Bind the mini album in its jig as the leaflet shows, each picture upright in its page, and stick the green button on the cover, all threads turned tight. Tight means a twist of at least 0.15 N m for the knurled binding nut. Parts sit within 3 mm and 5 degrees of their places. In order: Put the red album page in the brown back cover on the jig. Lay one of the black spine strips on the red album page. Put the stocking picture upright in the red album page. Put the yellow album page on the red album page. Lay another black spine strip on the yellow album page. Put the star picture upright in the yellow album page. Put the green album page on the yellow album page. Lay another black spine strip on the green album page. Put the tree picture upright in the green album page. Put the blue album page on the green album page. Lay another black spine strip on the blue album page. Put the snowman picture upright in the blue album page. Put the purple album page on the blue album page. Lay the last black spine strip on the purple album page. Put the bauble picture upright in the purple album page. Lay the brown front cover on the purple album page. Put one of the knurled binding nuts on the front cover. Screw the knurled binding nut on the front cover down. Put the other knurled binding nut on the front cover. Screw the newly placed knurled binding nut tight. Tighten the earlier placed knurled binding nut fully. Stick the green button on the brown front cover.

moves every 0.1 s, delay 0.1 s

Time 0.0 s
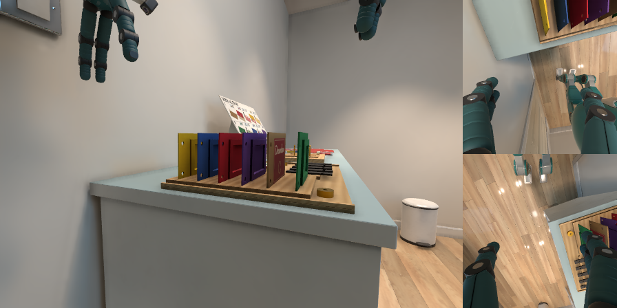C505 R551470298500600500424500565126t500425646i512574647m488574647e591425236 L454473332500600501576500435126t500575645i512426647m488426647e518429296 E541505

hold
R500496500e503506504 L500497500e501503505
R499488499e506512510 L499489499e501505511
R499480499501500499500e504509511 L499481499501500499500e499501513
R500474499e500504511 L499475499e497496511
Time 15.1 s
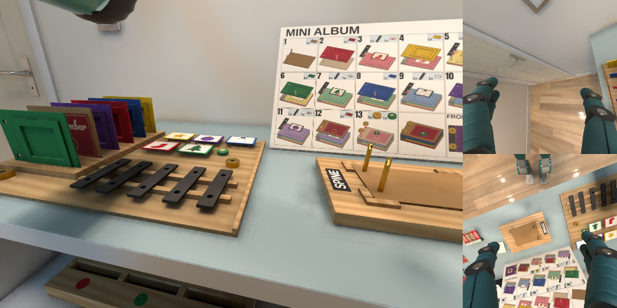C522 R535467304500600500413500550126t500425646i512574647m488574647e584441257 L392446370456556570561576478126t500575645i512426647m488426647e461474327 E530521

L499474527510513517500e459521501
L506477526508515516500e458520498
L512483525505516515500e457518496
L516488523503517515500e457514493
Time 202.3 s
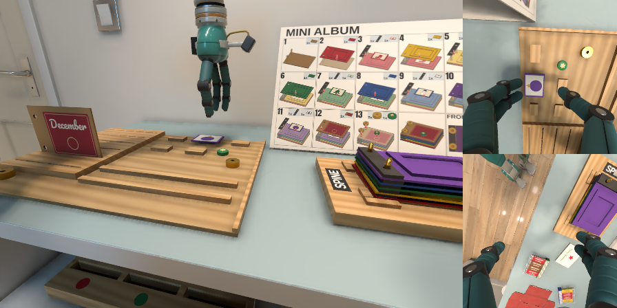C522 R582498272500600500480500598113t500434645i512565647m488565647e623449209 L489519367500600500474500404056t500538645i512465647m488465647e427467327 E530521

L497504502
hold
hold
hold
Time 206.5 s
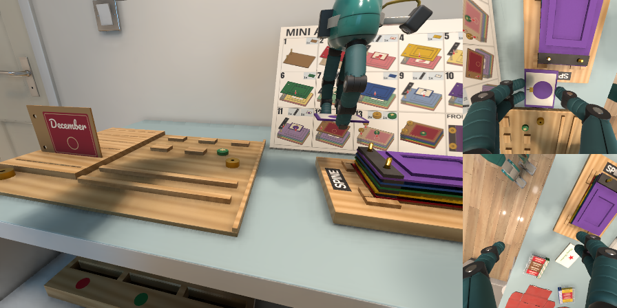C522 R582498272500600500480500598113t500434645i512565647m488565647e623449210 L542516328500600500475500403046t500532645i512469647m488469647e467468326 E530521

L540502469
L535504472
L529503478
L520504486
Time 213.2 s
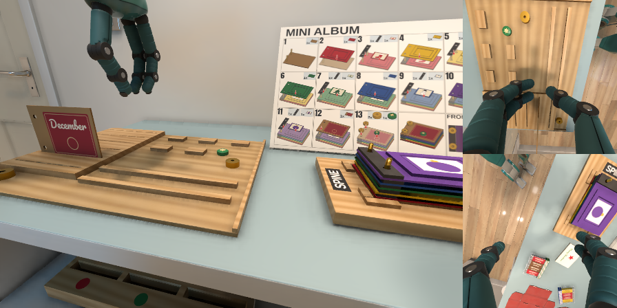C522 R582498272500600500480500598113t500434645i512565647m488565647e623449209 L457505335501600500474500403018t500518646i512483647m488483647e389450304 E530521

L454498510500500501500
L461498509
L471499506
L481500504
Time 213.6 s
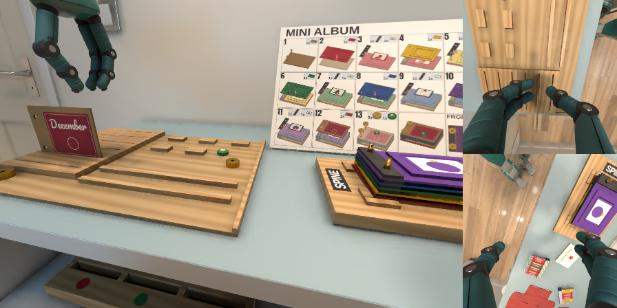C522 R582498272500600500480500598113t500434645i512565647m488565647e623449209 L442504338500600500474500403018t500518646i512483647m488483647e383443294 E530521

L490500502
hold
hold
L500500500
hold
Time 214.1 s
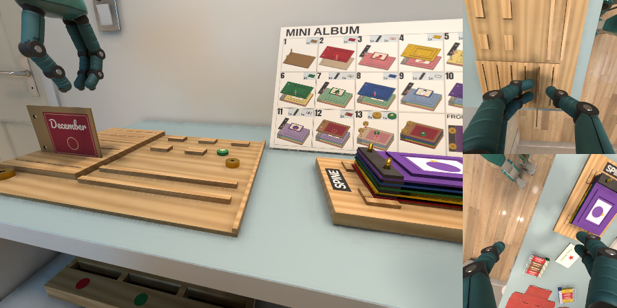C522 R582498272500600500480500598113t500434645i512565647m488565647e623449209 L438504339500600500474500403018t500518646i512483647m488483647e381441290 E530521

hold
L498504502
L496511503
L495519503499500500500
L494525504
L496522503499499500500
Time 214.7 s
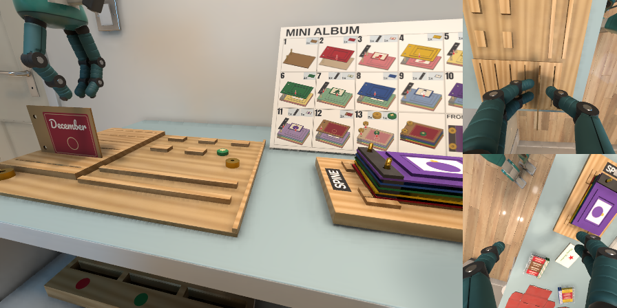C522 R582498272500600500480500598113t500434645i512565647m488565647e623449209 L436510340500600499474499403018t500518646i512483647m488483647e382441291 E530521

L499515501
L500507500
L500502499
hold
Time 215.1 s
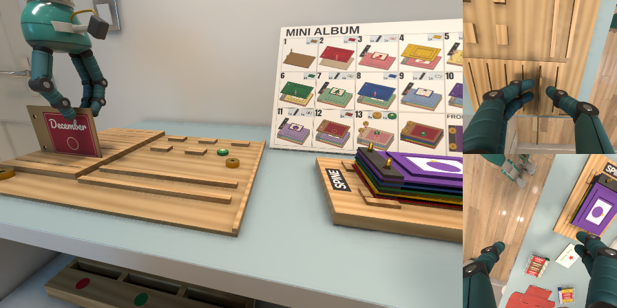C522 R582498272500600500480500598113t500434645i512565647m488565647e623449209 L435515340500600498475498403018t500518646i512483647m488483647e382442292 E530521

hold
Lt500495500i500505500m500505500
Lm500506500
Lt500494500i500506500m500506500
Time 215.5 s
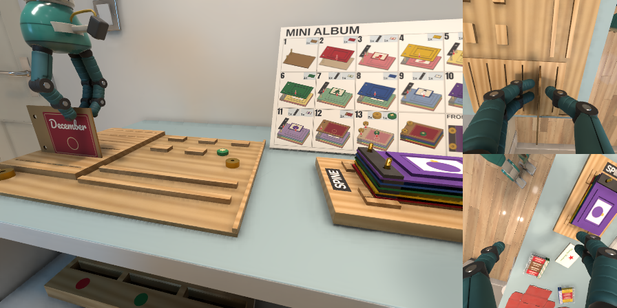C522 R582498272500600500480500598113t500434645i512565647m488565647e623449209 L435515340500600498475498403014t500516646i512485647m488485647e382442291 E530521

Lt500494500i500506500m500506500
Lt500494500i500506500m500506500
Lt500494500i500506500m500506500
L500499500t500497498i500503498m500504498
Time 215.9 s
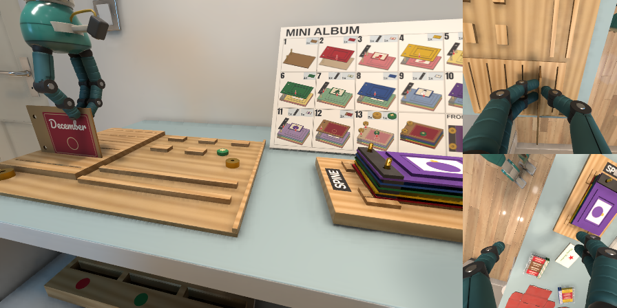C522 R582498272500600500480500598113t500434645i512565647m488565647e623449209 L435515340500600498475498403001t500509646i512491647m488491648e382442291 E530521

L500495500t500489494i500508496m500509495
L500489500t500482489i500514492m500514492
R498499502501499501500 L500480500t500480489i500515493m500516492
R495498504502498501500 L502472500
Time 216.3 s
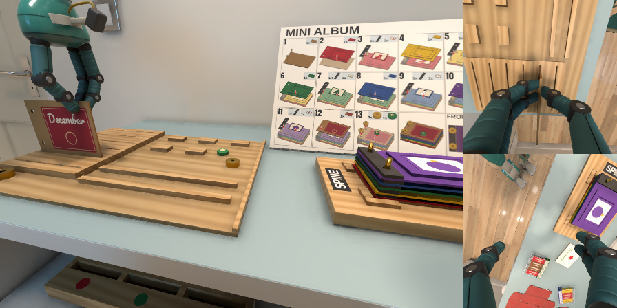C522 R582498273499600501480499598113t500434645i512565647m488565647e623449209 L435510340500600498475498403000t500508645i512493646m488493646e382441291 E530521

R490496507504495503500 L513468500497495499500
R486495511506493504500 L526468499493490498500
R484495513507492505500 L536475498490488497500
R483494514507491505500 L540484498489486496500e521518532
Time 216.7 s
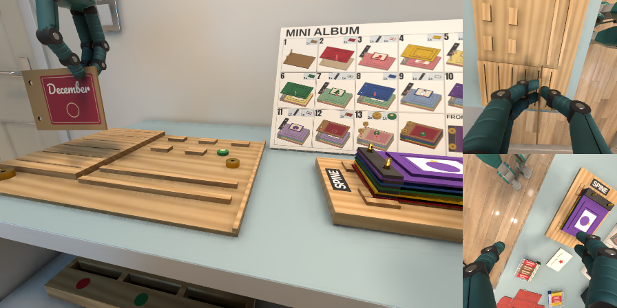C522 R576496277494599508471490595113t500434645i512565647m488565647e623449211 L445497340504599490487491401000t500507645i512493646m488493646e386446299 E530521

R483494514508491505500 L541490497489486496500e522516529
R483494514508491505500 L541491497490486496500e523514526
R483493514508491505500 L540493497490485496500
R482494514507491506500 L540494497490485496500
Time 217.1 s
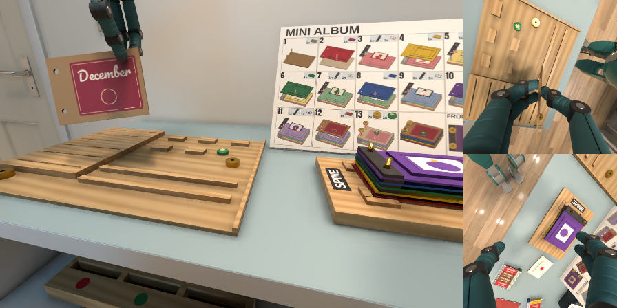C522 R568493284484597518459477588113t500434645i512565647m488565647e622451214 L463493338513596477508476403000t500507645i512493646m488493646e396452311 E530521

R482494514507492506500e499501504 L540494497490486495500
R483495514508492505500 L541495498490486495500
R483494514508491505500 L541494497489485496500
R483495514508491505500 L540495497489485496500
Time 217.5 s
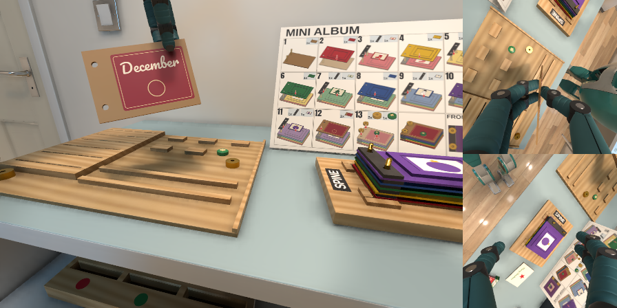C522 R560491290474593526451464579113t500434645i512565647m488565647e621452217 L482491337525591467527460412000t500507645i512493646m488493646e406457318 E530521

R483494515508491505500 L540494497490486495500
R483494514508491505500 L540493497490486495500
R482494514507491506500 L540494497490485496500
R483494514507491506500 L540494497490485496500
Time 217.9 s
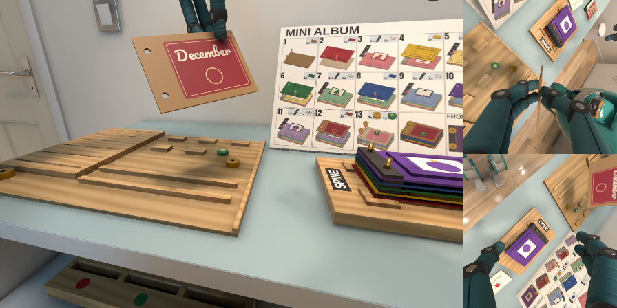C522 R554489296464588531444453569113t500434645i512565647m488565647e621454220 L497488336537584461540448425000t500507645i512493646m488493646e413459322 E530521

R483495515508491505500 L540494497490485495500
R483495515508491505500 L540494497490485495500
R482494514508491505500 L540494496490486496500
R482494514508492505500 L538494496490486496500e516502505
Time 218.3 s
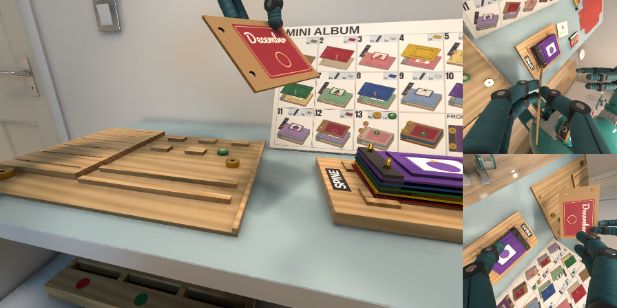C522 R544485303451580535440440553113t500434645i512565647m488565647e618459226 L518485334552575459553434447000t500507645i512493646m488493646e424462326 E530521

R484495514507492505500e495507510 L534494497491488496500e512501503
R485495512506492505500 L527495498493490497500
R489496509505495504500 L519497499496493497500
R494499506503497502500 L511500499497495498500
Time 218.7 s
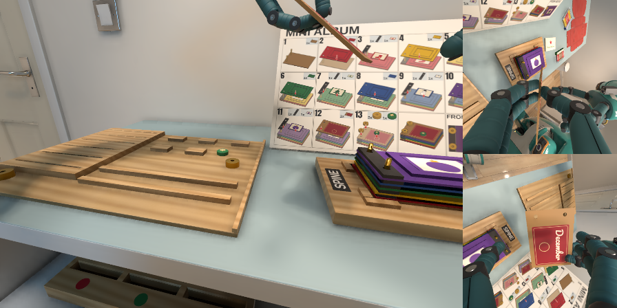C522 R538483308442573537439432540113t500434645i512565647m488565647e616463230 L530483333562568460556426462000t500507645i512493646m488493646e429463327 E530521

R497499503 L505499499
hold
hold
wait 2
R497501502500500499500
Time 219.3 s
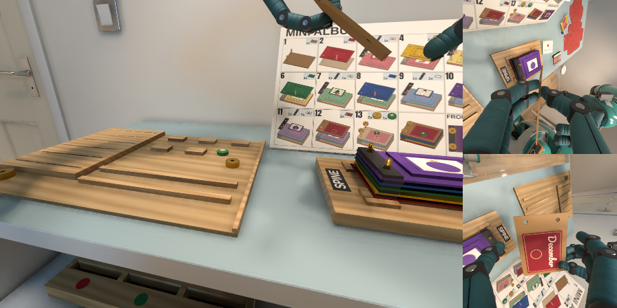C522 R537483309441572537439431539113t500434645i512565647m488565647e616463231 L532483333563567460557426465000t500507645i512493646m488493646e429463327 E530521

R493503505499499498500
R489507508498499497500
R487511510497499496500
R489510508498500497500
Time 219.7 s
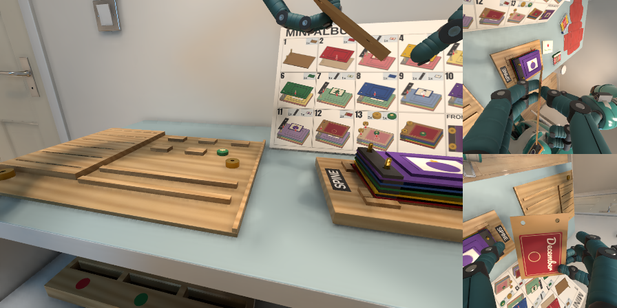C522 R534485312444575535436434539113t500434645i512565647m488565647e612463237 L532483333563567460557426465000t500507645i512493646m488493646e429463327 E530521

R493508504
R497504501
hold
hold
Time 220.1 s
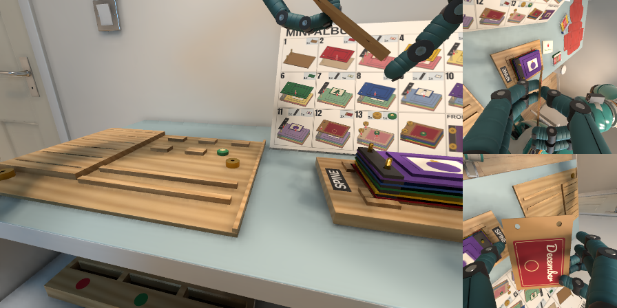C522 R531488313445576534435436540113t500434645i512565647m488565647e611463238 L532483333563567460557426465000t500507645i512493646m488493646e429463327 E530521

hold
Rt500508500i500493500m500493500
R500500500t500512500i500489500m500489500
Ri500489500m500489500
Rt500499500i500501500m500501500
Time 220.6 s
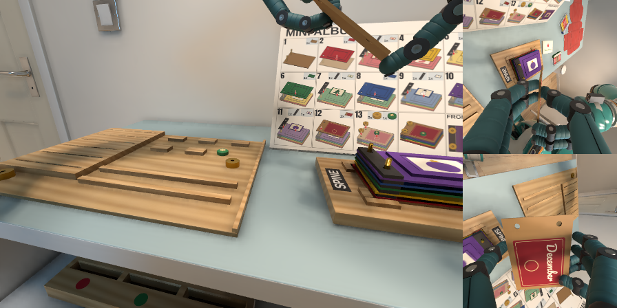C522 R531488313445576534435435540096t500443645i512557647m488556647e611463238 L532483333563567460557426465000t500507645i512493646m488493646e429463327 E530521

Rt500501502i500500501m500499501
Rt500505502i500498501m500498501
Rt500508501i500494501m500494501
Rm500494500
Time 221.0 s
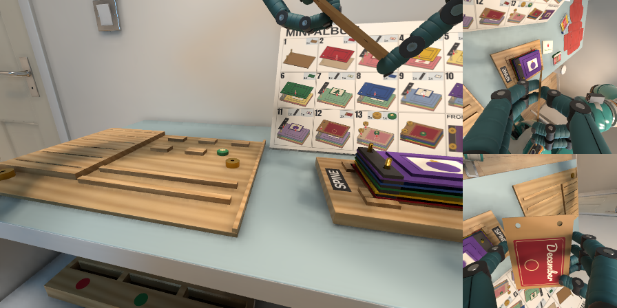C522 R531488313445576534435435540097t500443647i512557648m488557647e611463238 L532483333563567460557426465000t500507645i512493646m488493646e429463327 E530521

Ri500495500
Rt500506500i500494500m500494500
Rt500507500
Lt500490496i500508497m500508497
Lt500500499i500501500m500501500
Lt500501500i500499500m500499500
Lt500502500i500497500m500497500
Lt500503500i500496500m500496500
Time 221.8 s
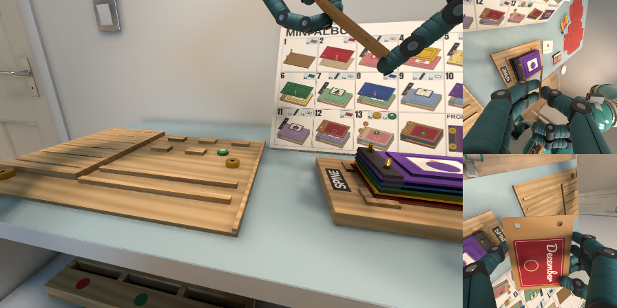C522 R531488313445576534435435540095t500443646i512556647m488556647e611463238 L532483333563567460557426465001t500510645i512492647m488492647e429463327 E530521

Lt500508500i500492500m500491500
Lt500514500i500486500m500486500
hold
hold
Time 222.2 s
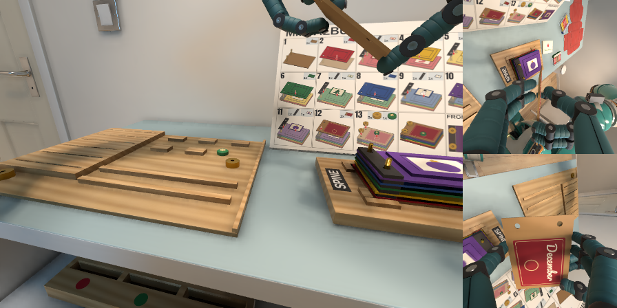C522 R531488313445576534435435540095t500443646i512556647m488556647e611463238 L532483333563567460557426465022t500520645i512481647m488481647e429463327 E530521

hold
hold
hold
R501501500 L499498501
R502502500499502499500 L496496503
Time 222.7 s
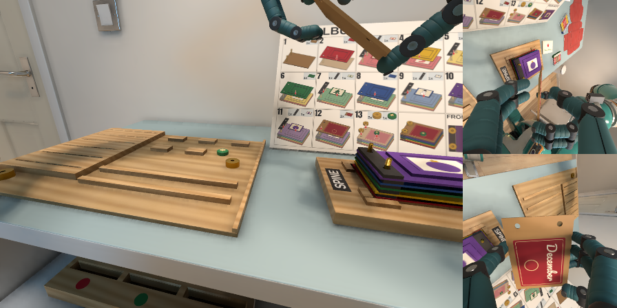C522 R531488313445576534435435540095t500443646i512556647m488556647e611463238 L532483333563567460557426465031t500524645i512476647m488476647e429463327 E530521

R504503500497505499500 L490495505502501502500t500501500
R506505500495509498500 L483496506504501504500
R509509500494512497500 L480502506506502507500
R512510499492514497500 L480512503508503511500
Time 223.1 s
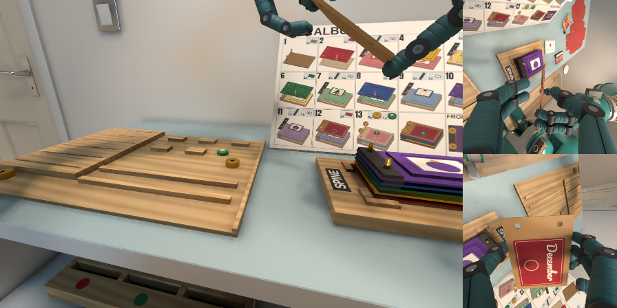C522 R533490313449579535437438548095t500443646i512556647m488556647e611462238 L527482335561570462558428462032t500525645i512476647m488476647e428461327 E530521

R513511500491516497500 L482520501510504513500
R513511500492516497500e499489500 L482523501511504513500
R513512500491516496500 L482523500511504513500
R513511500491516496500 L482523499510504514500
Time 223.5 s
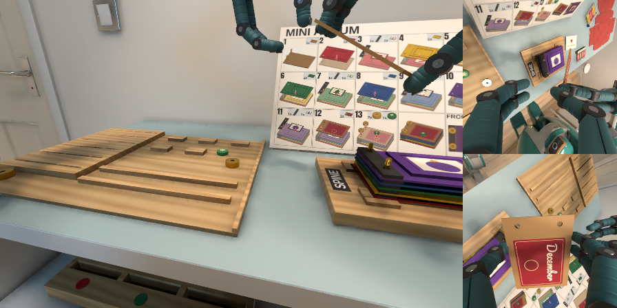C522 R539495313461585535448448568095t500443646i512556647m488556647e611459238 L518489336545584470567445450032t500525645i512476647m488476647e426459326 E530521

R513511500492516496500 L483523500510504514500
R513512500491516497500 L484524500511504513500
R513512501491516497500 L483524499511504513500
R513512501491516496500 L482525499511504514500
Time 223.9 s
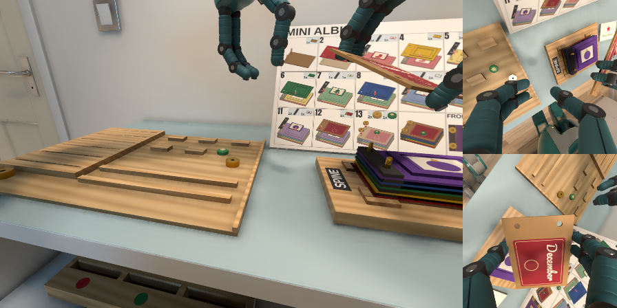C522 R546501313475592530467463587095t500443646i512556647m488556647e609455240 L509501336523596483572472437032t500525645i512476647m488476647e425457326 E530521

R513511500491516496500 L483529500511504514500e502499500
R513512500491516496500 L484535500510504513500e502503501
R513512501492516496500 L488536500508503509500e501507501
R513513501491516496500 L493536499504501505500
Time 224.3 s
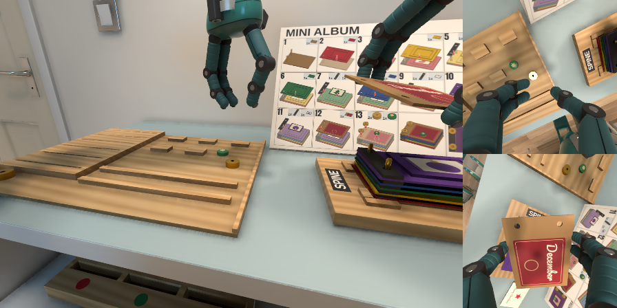C522 R552507313487597521488477597095t500443646i512556647m488556647e606455243 L501515336503600498571496430032t500525645i512476647m488476647e426459326 E530521

R513509501492516496500 L498526500
R513513500491516497500 L500519500500501501500
R513511500492515497500 L500509500
R511510501493513497500 L500504500500500500500
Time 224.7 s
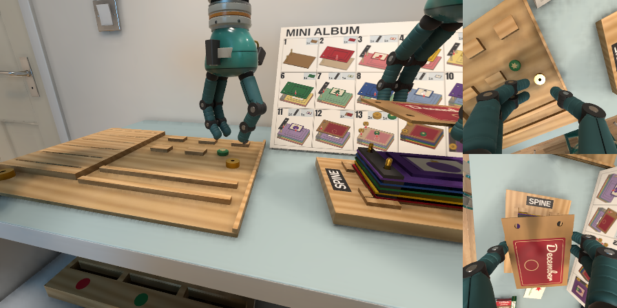C522 R558512313496599510511490599095t500443646i512556647m488556647e603455246 L500525336500600500571500429032t500525645i512476647m488476647e427463327 E530521

R508507501495510497500 L500501500
R505505500497506498500
R503502500498503499500
hold
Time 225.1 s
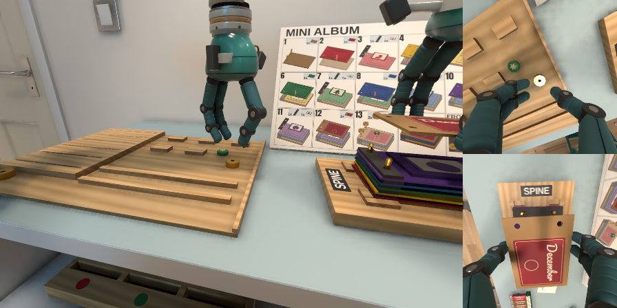C522 R561515313501600504524496597095t500443646i512556647m488556647e601456248 L500526336500600500571500429032t500525645i512476647m488476647e427463327 E530521

R500500500
hold
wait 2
R497504501
R494509502500500499500
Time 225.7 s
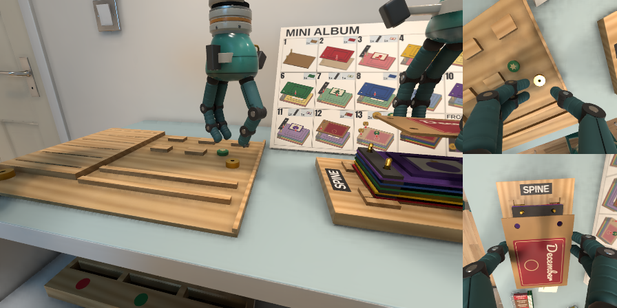C522 R561515313501600503524497597095t500443646i512556647m488556647e601456248 L500526336500600500571500429032t500525645i512476647m488476647e427463327 E530521

R492516502
R491519502500500499500
R494517501500500499500e496504505
R498512501
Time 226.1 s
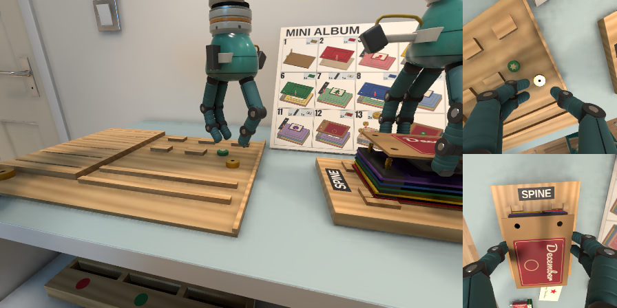C522 R557523314503600503524496597095t500443646i512556647m488556647e599459251 L500526336500600500571500429032t500525645i512476647m488476647e427463327 E530521

R500508500
R500505500
R500505500
R500504500
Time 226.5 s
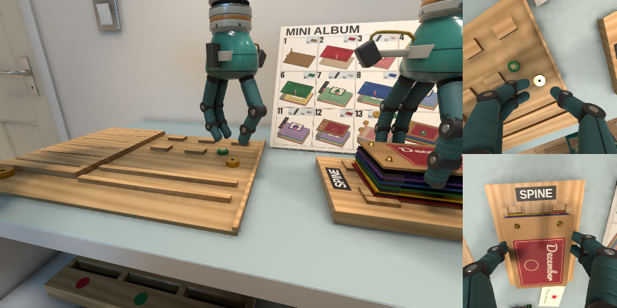C522 R557525314503600503524496597095t500443646i512556647m488556647e599460251 L500525336500600500571500429032t500525645i512476647m488476647e427462327 E530521

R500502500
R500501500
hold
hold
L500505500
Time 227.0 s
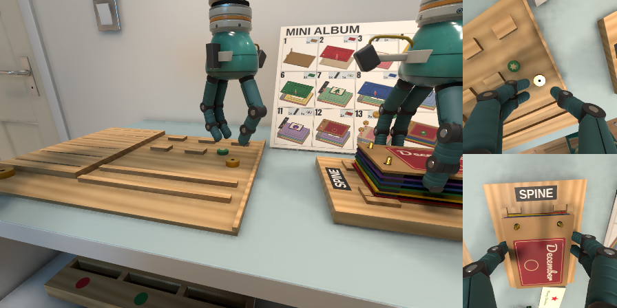C522 R557526314503600503524496597095t500443646i512556647m488556647e599460251 L500525336500600500571500429032t500525645i512476647m488476647e427463327 E530521

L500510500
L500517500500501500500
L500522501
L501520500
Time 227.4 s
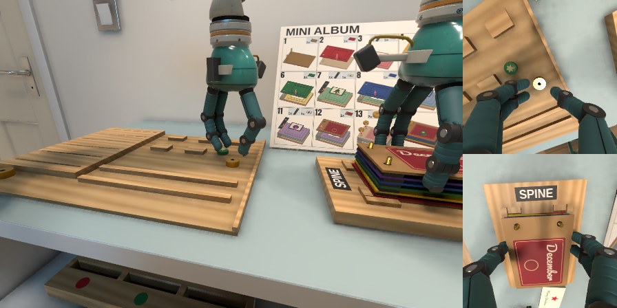C522 R557526314503600503524496597095t500443646i512556647m488556647e599460251 L500532336500600500570500429032t500525645i512476647m488476647e427466327 E530521

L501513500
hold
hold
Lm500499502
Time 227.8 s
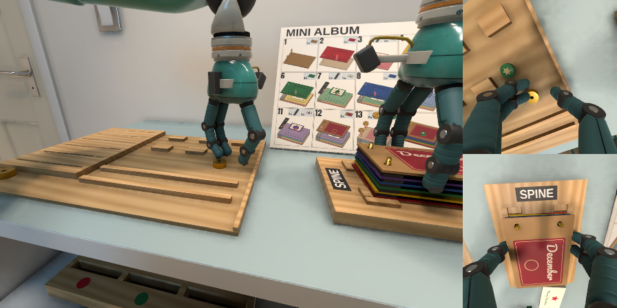C522 R557526314503600503524496597095t500443646i512556647m488556647e599460251 L500534337499600501570501429032t500525645i512476647m488477645e428467327 E530521

hold
Lm500498503
L500503499
L499498499
L494492499499501499500m500498503
